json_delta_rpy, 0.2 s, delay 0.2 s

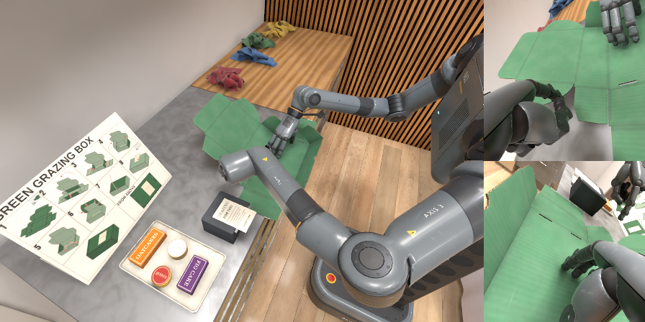R 533 -72 818, 3 2 -100, 25 97 2, 89, tips 17 -6 123, 28 99 125, 6 100 125, -17 99 121. L 620 217 889, 10 2 -99, -59 80 -4, 0, tips 35 -77 94, 30 -110 120, 6 -40 65, -13 -37 59. Base. Camera 356 658 1555, 30 -59 -75, -89 -45 -1

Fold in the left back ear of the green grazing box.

{"right": {"grip": 0.77, "thumb": {"thumb_x": -1.1, "thumb_y": 0.3, "thumb_z": 0.5}}, "left": {"position": {"x": -1.4, "y": 0.7, "z": -30.2}, "rotation": {"roll": 0.3, "pitch": 0.0, "yaw": 0.2}}}
